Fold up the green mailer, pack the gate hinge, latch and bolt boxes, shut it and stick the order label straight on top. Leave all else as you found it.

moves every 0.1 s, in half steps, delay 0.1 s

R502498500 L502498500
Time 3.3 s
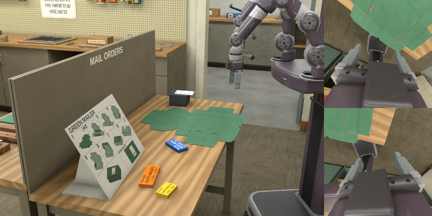C519 R611618787500600500491500600094e656509772 L589629697499600500491500600094e636521684

B500504496
B501513484
B503525468
R503496490 B504537454
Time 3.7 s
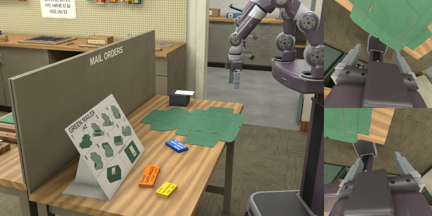C519 R613618787500600499494501600094e657509771 L588629698500600500494500600094e636521683

B506546444
B507552435
B507554432
B507554433
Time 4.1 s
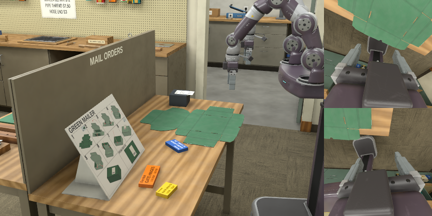C519 R625617777500600500512500599094e664509756 L584629694499600500512500599094e629521673

B507551437
B506545444
B504535456
B503524470
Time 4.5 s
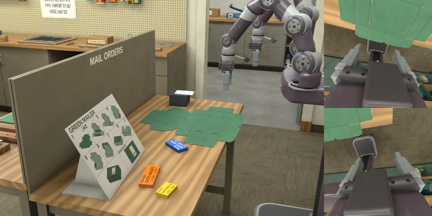C519 R634617766500600500530500595094e669509738 L579629692500600501530500595094e619521664

B501512485
hold
hold
hold
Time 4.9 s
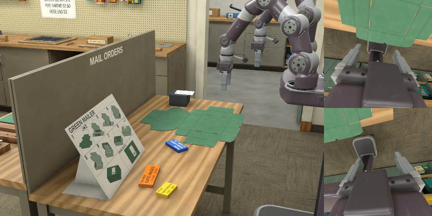C519 R636618765500600500534500594094e670509733 L578629693500600500534500594094e615522661

hold
hold
R480538488500500498460 L495528464502500498460
R464580485498500498460 L492558437501500496460
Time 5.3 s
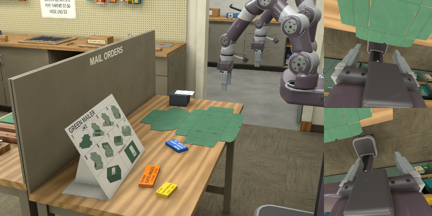C519 R635619765500600500534500594091e670509733 L578629692500600501534500594094e616521661

R455596484496500499460 L486570427501500494460
R455594484496500499460 L487570429499500494460
R457594481498500498460 L489572431499500496460
R461594481498500498479 L491574433501500496477
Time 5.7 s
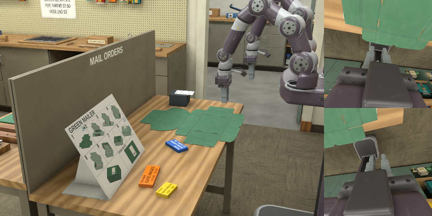C519 R626640761503600496534502594012e652518744 L575645677505600501534497594014e606527658

R461594483 L493576434
R461596483498500500500 L492582439500502498500
R464596485496500501500 L491584447500502498500
R464596487496500501500 L493586450500500498500
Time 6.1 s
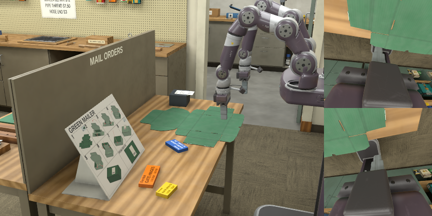C519 R617661757506600494534503594000e634535750 L573663663508600502535495594000e594539654

R466598486498500500500 L493586450500500498500
R468590486498500500500 L494580454500500498500
R483554490 L496548470
R496516497 L501514490
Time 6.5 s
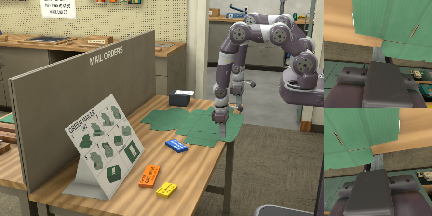C519 R610681754507599492534505594000e622555753 L571681653511599502534494594000e584555648

hold
L504498501500500500500
hold
hold
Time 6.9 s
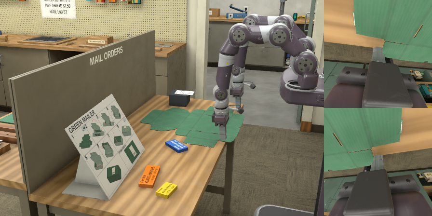C519 R610682754506599492534505594000e621557753 L571682652510599502534494594000e583557647

R500520500506500497500 L500520500494500503500
R502538500511500494500 L502536500489500506500
R502532498 L502530502
R500516498 L502516502
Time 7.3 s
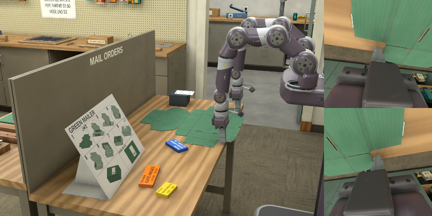C519 R610687754509600497534500594000e618561752 L571687653508600497535500594000e582561650

R502508500 L502508500
hold
hold
R501504496 L504504503
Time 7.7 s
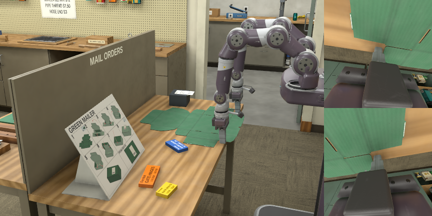C519 R610688754508600497534500594000e617562751 L571688653507600497534500594000e581562651

R499500492 L505500507
R498500486 L508498511
R498500484 L508498513
R500498488 L505496507
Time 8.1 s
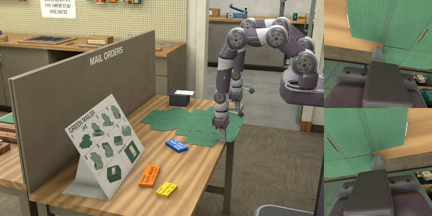C519 R609688753509600498535499594000e617562750 L572688654508600497534500594000e582562652

R501496492 L502494502
R499490492496500503500 L504490503
R499486494494500503500 L505486505506500497500
R499484494492500503500 L507484507510500497500
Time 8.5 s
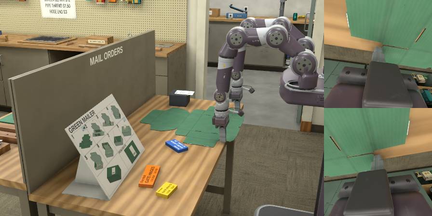C519 R609687752508600497534500594000e617561749 L572686655508600497534500594000e582561652

R499480490490500503500 L507482509510500497500
R500478488488500504500 L507478509511500494500
R498476486486500504500 L508476511513500494500
R498476482487500506500 L508476515513500494500
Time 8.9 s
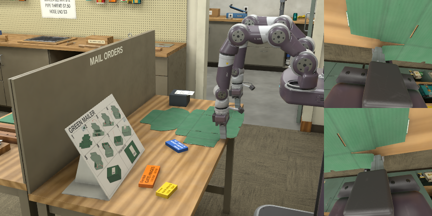C519 R609682751506599491534506594000e619558751 L572682656510599504534493594000e583558650

R495476480489500506500 L508476517511500494500
R495480480 L508482517
R496488486 L508488513
R505504505494498501500 L501504494506502497500
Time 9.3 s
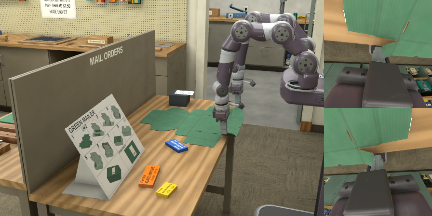C519 R608677749504599486535512593000e622553750 L573677658512599509534488593000e585554648

R511522525 L493522475
R514536530496500503500 L490536469504500499500
R512540527 L492542473
R508526513 L498526484
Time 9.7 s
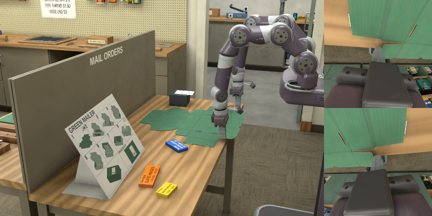C519 R610683754503598483534515593000e624558755 L571683653514598511534485593000e583558644

R504508503500500500500 L499508494
hold
hold
hold
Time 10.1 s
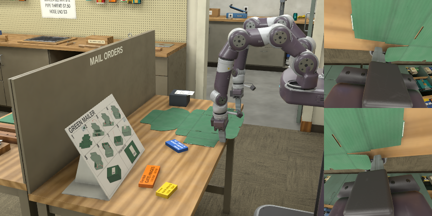C519 R610685755503598483534515593000e624561757 L571685652513598511534485593000e582561642

L502498500
R502498500
R502496500 L504496499
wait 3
R499506490496500503500 L507506507504500497500
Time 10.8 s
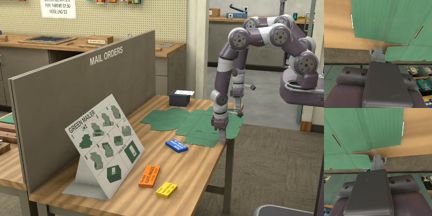C519 R610685755503598483534515593000e624561757 L571685652513598511534485593000e582561643

R493510481492500503500 L510510517508500497500
R493508481 L509508519506500499500
R496504484 L508502515504500499500
R500496488492500503500 L505496509508500497500
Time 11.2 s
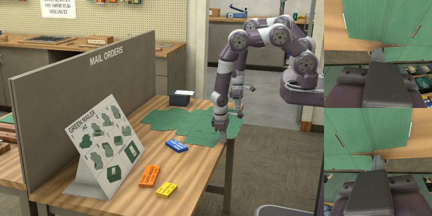C519 R609687752502598480534519592000e623563756 L572687655515598515534481592000e582563643

R501490490485500506500 L507490509513500494500
R498484488477500509500 L510484511523500491500
R498476484471500510500 L510478515529500490500
R495468478479500507500 L511470519521500493500
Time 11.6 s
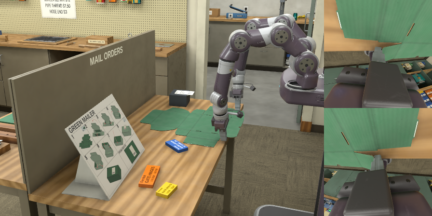C519 R608685750498595470533529590000e626563758 L573685657518595525533471590000e583563640

R492464471 L514464526
R486460457500500500500 L520462542
R480460442504500499500 L524460555496500501500
R474476427510500497500 L527474567488500504500
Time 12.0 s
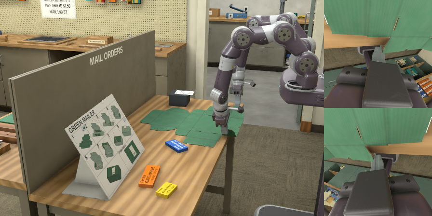C519 R606677744496592462532537587000e627558756 L575677663521592533532462587000e585558641

R471496421515500494500 L530496577485500506500
R472522425515500494500 L528524573487500506500
R475544435512500496500 L525544563488500504500
R484550456506500499500 L518550544492500501500
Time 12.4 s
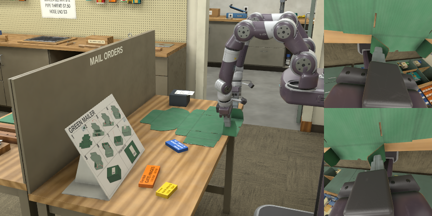C519 R600677728500596472533526591000e621555739 L581677679517596523533472590000e591555657

R493544475 L509544525
R497526490 L505526509
R502500500 L502502500502500502500
R509466519500500500500 L495468480
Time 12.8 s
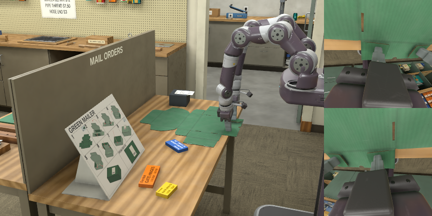C519 R598685721500597475533523591000e617562733 L584685686517597519533476591000e591563665

R516436546502500498500 L484436456498500500500
R521436570508500497500 L471436433492500503500
R520458586514500496500 L457458421487500506500
R495484596516500496500 L432484432485500508500
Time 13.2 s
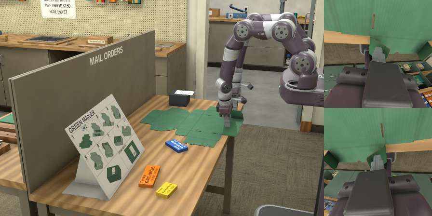C519 R601675730501597477533521592000e620553739 L580675677515597518533478592000e591553658

R466506593518500498500 L411506453485500510500
R441514585516500502500 L400514477489500511500
R425512573513502506500 L397512496496498513500
R420510567511502509500 L396510504498498512500
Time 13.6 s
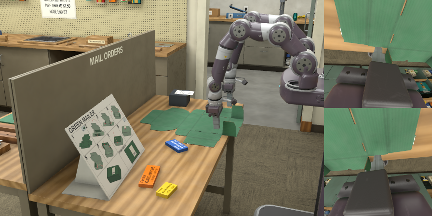C519 R593675749502599488534511594000e619554747 L562675667509599509534489593000e584554653

R418510565510502511500 L394510506500500514500
R418510565510500511500 L394512506500500514500
R418512563510500511500 L396514508500498514500
R417524557507502509500 L401524511500498512500
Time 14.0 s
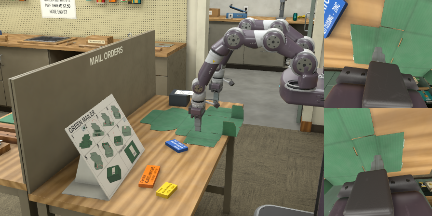C519 R575678763495600495534507594000e615563751 L539678668500600508535492594000e579564652

R426534548505502505500 L413534514499500510500
R458524530504500503500 L446524507
R489506510
L499496496
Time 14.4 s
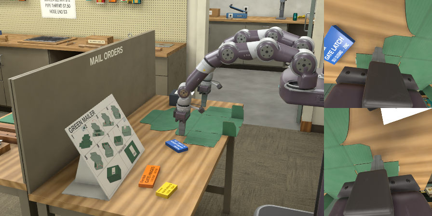C519 R560684773492600498534505594000e611578754 L522684671495600508535495594000e574578653

R504496499
R500500502 L500500500
R498514498504500499500 L500512502494498503500
R499526496510500499500 L502522502490498503500
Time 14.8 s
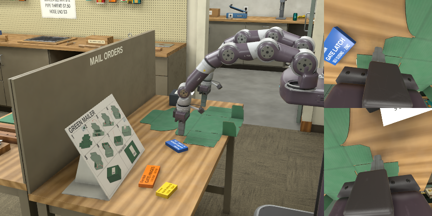C519 R560684773491600499534505594000e611578754 L521684671494599508535495594000e574579653

R501522496 L502520502494500503500
R501512496 L502514500
R502506498
hold
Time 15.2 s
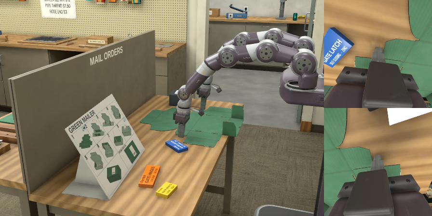C519 R559688772491600503534500594000e610581752 L521687671492600504534499594000e575582655

hold
R501502496 L504504501
R499498492 L505500507
R498496486 L508498511
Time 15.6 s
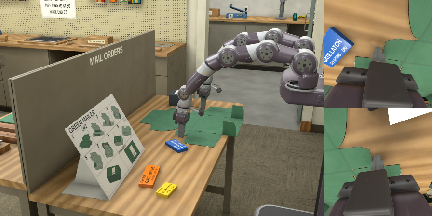C519 R559688772491600503534500594000e610581752 L521687671492600503534500594000e575582655

R498496486 L508498513500500500500
R499496492 L507496509
R499494494 L505494505
R499488492498500502500 L505490505504500499500
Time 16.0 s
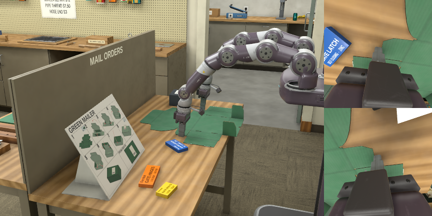C519 R559688770492600503534500594000e610580751 L522687673492600502534500594000e575581656

R499484492494500503500 L505486505506500499500
R499482490490500503500 L505482507508500497500
R499482490490500503500 L505480509510500497500
R498480488489500506500 L508478511512500496500
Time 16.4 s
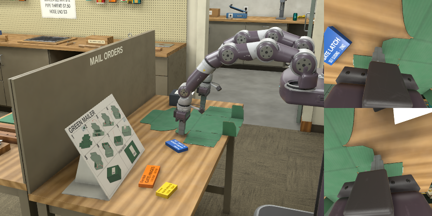C519 R559684770490600500534503594000e610578752 L522684673493600506534497594000e575579656

R498476484487500506500 L508476513513500494500
R496474482486500504500 L510476517513500494500
R495476480488500504500 L511478519512500496500
R495482480 L510482517508500497500
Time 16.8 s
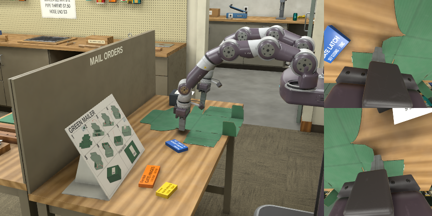C519 R558679768487599492534512593000e612574753 L523679675495599514534489593000e575575654

R498490486 L510488513
R505506505496500501500 L501506494504500497500
R513522524494500501500 L495524474505500495500
R514536530 L492536467
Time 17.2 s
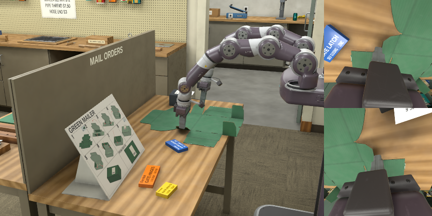C519 R558678768486599490534514593000e612572753 L523678675496599516534486593000e575573653

R512540527 L492540473502500500500
R508526515500500502500 L498526482
R504506503 L501506494
hold
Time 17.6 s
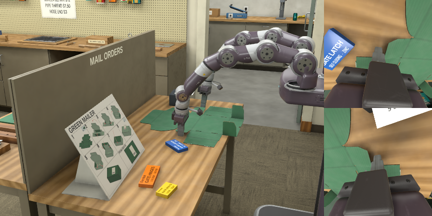C519 R560685773486598488534516593000e613580758 L521685670497598518534484593000e573581649

hold
R499504492496500501500 L505504509504500499500
R496510484492500503500 L509510519508500499500
R496508482 L511508519
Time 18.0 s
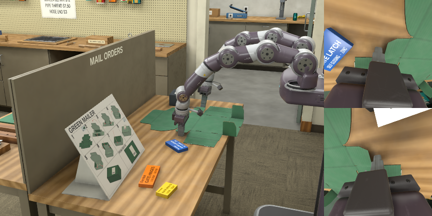C519 R559686772485598486534518592000e613580758 L522686672498598520534482592000e573582649

R496502484498500502500 L508500515502500500500
R498494488494500503500 L508494511508500497500
R501488490486500504500 L507488509513500494500
R498484488477500509500 L508484511523500491500
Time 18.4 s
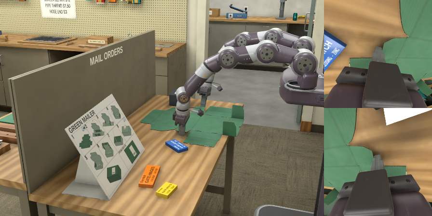C519 R558686769483597482533523592000e613581757 L523686675499597525533477591000e573582650

R498478484471500512500 L508478515529500488500
R495470480479500507500 L508470517519500493500
R492464473 L511462525508500497500
R486460457500500500500 L517456540502500500500
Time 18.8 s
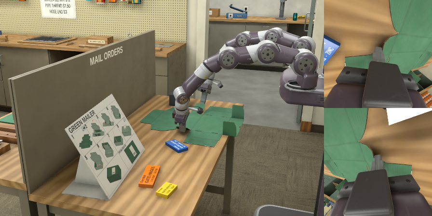C519 R557681766478592467532538587000e615581761 L524680678505592539532462587000e573582646

R480458442504500499500 L525458555496500503500
R476472427510500497500 L529474569488500504500
R473494421515500494500 L532494576485500506500
R474524425515500494500 L530522575485500506500
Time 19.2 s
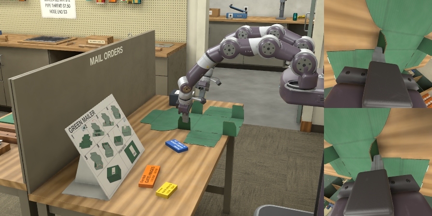C519 R553674752480594472532533589000e612572753 L529674691503594534532467589000e576573654

R475544433514500496500 L525544565486500504500
R482550454508500497500 L518552546492500503500
R491544475 L511544525
R498526488 L507526509
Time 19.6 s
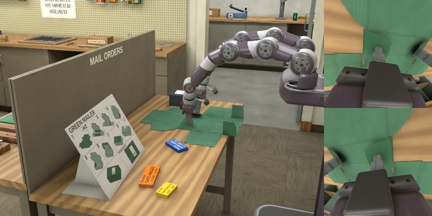C519 R548684740484597480533524591000e607578741 L533683704500597526533476591000e579579666

R504500499500500502500 L502500498
R510466517 L496466482500500500500
R517432538502500500500 L489434463
R533426552506500499500e514424526 L487424447496500501500e498466484
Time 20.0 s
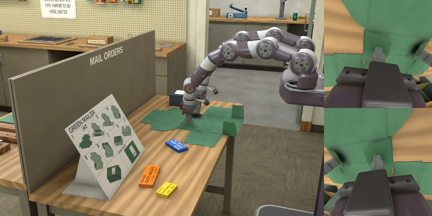C519 R548680742483597481533524591000e607578741 L532680702500597526533476591000e579579666

R550438554508500497500 L494430440494500501500
R569450535507500495500 L523436461498500500500
R588464508507500491500 L554450493503502496500
R597474485504498487500 L572474527509504491500
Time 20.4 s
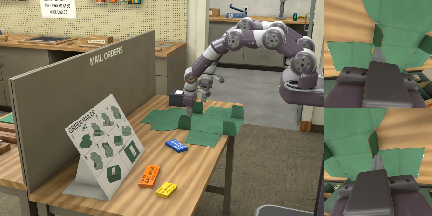C519 R560668751485598486534519592000e612561746 L535666693500597524533477592000e582565660

R597480471502498486500 L579498548512502486500
R596484463500498484500 L580510558514502486500
R595486459500498482500 L577516560516502486500
R597486459498498482500 L566530560513502488500
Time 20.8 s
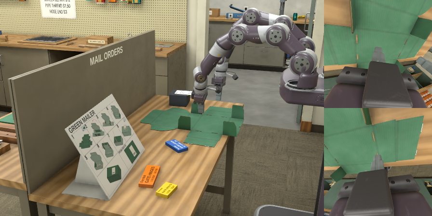C519 R581664745495599487534514593000e618548743 L551666704509594533532466588000e587560663

R597484459498498484500 L552546558509502493500
R597486459500498484500 L538562557
R595492457500498484500 L525564549504500499500
R591502454498498488500 L514542528
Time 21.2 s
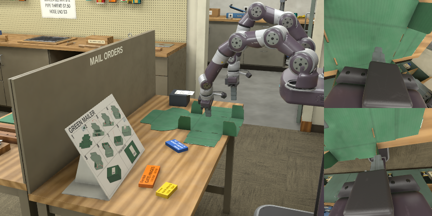C519 R602662736506599487534510593000e622540738 L561678717514592537531460586000e589568670

R584516452 L503512508502500500500
R567542461499500496500e505506489 Le476484515
R545562474e481554494
R521544489e482540500
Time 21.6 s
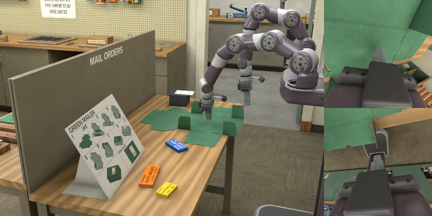C519 R618668728510599487534509594000e624541734 L562681719514591538531459586000e587572674

R506512497e496512501
Re500500502
R504498497
L502498500
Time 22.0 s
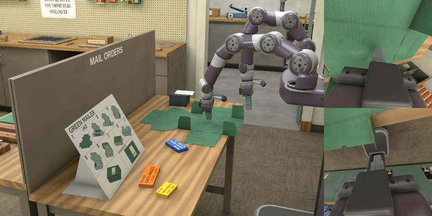C519 R619672727511599487534509594000e622546733 L562681719514591538531459586000e587571675

R502504498 L502502500
R500524498498498500500 L503516504
R500544498 L505530505
R498546498 L506530503
